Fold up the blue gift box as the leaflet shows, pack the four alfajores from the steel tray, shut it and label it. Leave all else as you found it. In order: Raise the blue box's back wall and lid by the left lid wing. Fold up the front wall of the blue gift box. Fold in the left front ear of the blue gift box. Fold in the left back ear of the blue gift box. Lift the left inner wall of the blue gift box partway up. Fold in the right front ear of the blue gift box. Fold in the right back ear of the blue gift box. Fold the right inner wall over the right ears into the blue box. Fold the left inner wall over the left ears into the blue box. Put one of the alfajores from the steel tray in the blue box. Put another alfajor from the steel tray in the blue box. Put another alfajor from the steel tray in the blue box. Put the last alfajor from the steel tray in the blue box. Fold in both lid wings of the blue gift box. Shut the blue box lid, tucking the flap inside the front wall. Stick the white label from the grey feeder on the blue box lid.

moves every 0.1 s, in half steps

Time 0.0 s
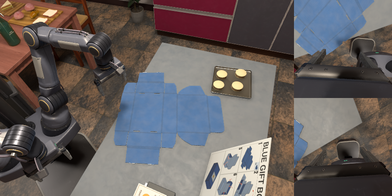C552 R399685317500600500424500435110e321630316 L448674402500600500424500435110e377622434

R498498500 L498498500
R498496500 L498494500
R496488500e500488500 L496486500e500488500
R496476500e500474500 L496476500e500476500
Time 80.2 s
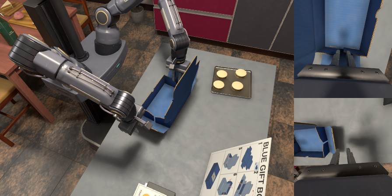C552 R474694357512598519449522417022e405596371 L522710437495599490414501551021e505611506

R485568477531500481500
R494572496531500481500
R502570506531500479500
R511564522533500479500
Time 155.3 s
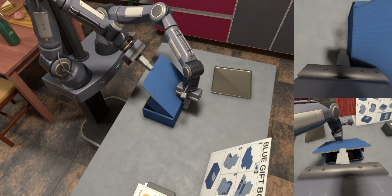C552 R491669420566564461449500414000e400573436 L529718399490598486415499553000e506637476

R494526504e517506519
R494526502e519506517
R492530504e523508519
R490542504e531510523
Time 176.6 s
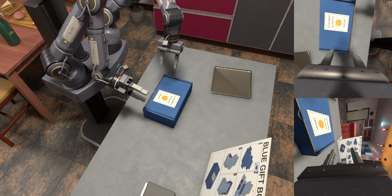C552 R484684393586526457523403488050e441595443 L511684438489597478410500545060e496599521

hold
hold
hold
hold
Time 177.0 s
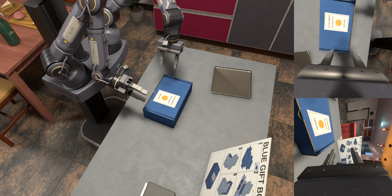C552 R484684393586526457523403488050e441595443 L511684438489597478410500545060e496599521

done
